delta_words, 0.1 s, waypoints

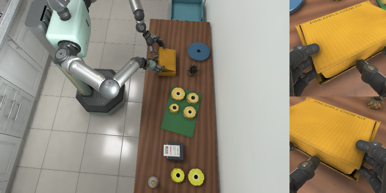R 93 1234 732, 64 70 32, 46 -1 -89, 68, tips 0 -38 145, 23 37 147, 0 47 146, -23 38 147. L 101 1235 860, 60 70 -39, -55 1 -83, 68, tips 0 39 145, 23 -37 146, 0 -47 147, -23 -39 147. Base. Camera 1333, -1 93 36, 100 1 0

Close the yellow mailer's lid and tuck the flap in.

R left 1 up 5 tipaway 8 ccw 1 tipleft 5 close 15t500497500i500501500m500487500r500501499 L left 1 up 5 tipnear 7 cw 1 tipleft 6 close 15t500502500i500498500m500512500r500499500 B500500500
